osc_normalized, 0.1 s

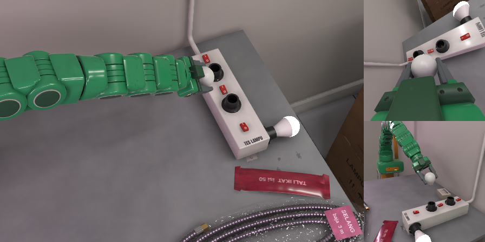R 1006 82 942, 68 25 -69, -6 -92 -39, 58. Camera 561 -726 2169, 23 48 -84, 92 -39 3

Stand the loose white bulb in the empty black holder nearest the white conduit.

[0.056, 0.057, -0.001, -0.041, -0.096, 0.123, -0.14]
